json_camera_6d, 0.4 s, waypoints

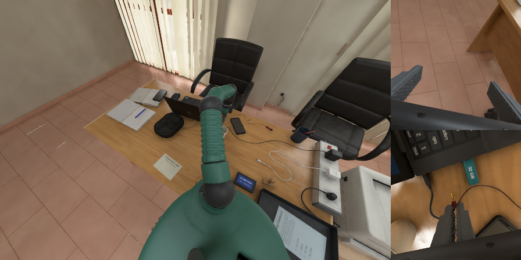R 207 -72 974, 0 63 78, 48 -68 55, 6. L -520 621 255, -31 -14 94, 83 -53 19, 110. Base. Head -58 53. Camera 772, 0 -61 -80
{"right": {"position": [0.207, -0.072, 0.974], "rotation": [-0.876, -0.377, 0.301, 0.482, -0.682, 0.550], "gripper": 0.006}, "left": {"position": [-0.520, 0.621, 0.255], "rotation": [-0.467, -0.837, -0.284, 0.828, -0.527, 0.193], "gripper": 0.110}, "base": [0.000, 0.000, 0.000], "head": [-1.013, 0.919]}

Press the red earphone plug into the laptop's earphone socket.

{"right": {"position": [0.194, -0.075, 1.001], "rotation": [-0.911, -0.326, 0.254, 0.413, -0.726, 0.550], "gripper": 0.000}, "left": {"position": [-0.520, 0.621, 0.255], "rotation": [-0.467, -0.837, -0.285, 0.828, -0.527, 0.193], "gripper": 0.110}, "base": [0.000, 0.000, 0.000], "head": [-1.013, 0.919]}
